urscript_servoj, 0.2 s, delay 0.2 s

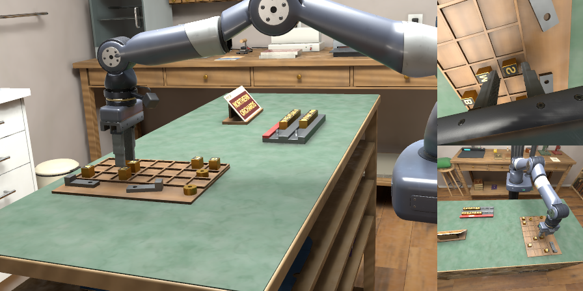R joints -15 76 22 0 80 6, 726 171 914, 5 0 -100, -16 99 0, 36. Torso joints 541. Base. Camera 13 1096 1243, 45 -86 -26, -89 -45 -6
servoj([-0.2535, 1.3278, 0.3774, -0.0078, 1.3885, 0.0967])
rq_move(171)
set_torso([0.541])
set_base([0.000, 0.000, 0.0000])

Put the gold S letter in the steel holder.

servoj([-0.2536, 1.3441, 0.3918, -0.0101, 1.3506, 0.1062])
set_base([0.000, 0.000, 0.0003])
